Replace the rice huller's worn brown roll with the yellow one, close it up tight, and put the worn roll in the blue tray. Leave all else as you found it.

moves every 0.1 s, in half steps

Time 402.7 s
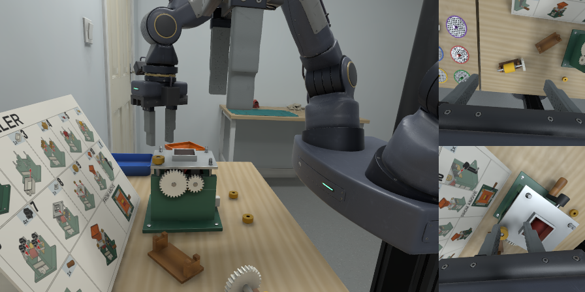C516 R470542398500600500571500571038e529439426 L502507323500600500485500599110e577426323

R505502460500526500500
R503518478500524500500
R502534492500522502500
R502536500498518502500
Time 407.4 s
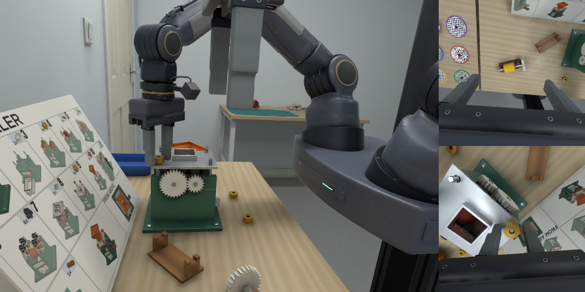C516 R470549392500600500438500422036e510452447 L502507323500600500485500599110e577426323

R502498502500612500500
R502498502500614500500
R502498500500612500500
R502498500500612500500
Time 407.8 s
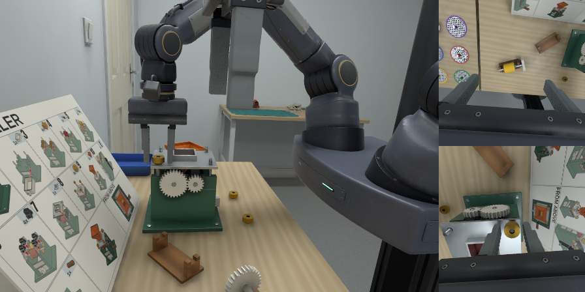C516 R471549392501600500400501494036e514448441 L502507323500600500485500599110e577426323

R502498502500612500500
R502498502500612500500
R502500502500614500500
R502500502500612500500
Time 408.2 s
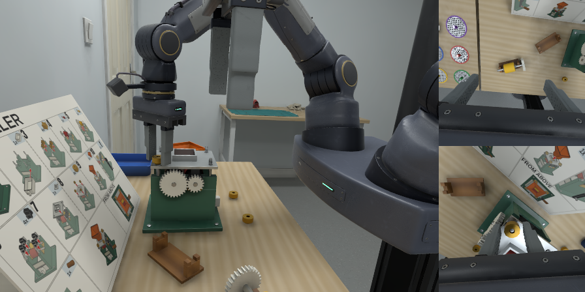C516 R471549392500600500428500570036e518446435 L502507323500600500485500599110e577426323

R502498502500612500500
R502498502500612500500
R502498502500612500500
R502500502500614500500
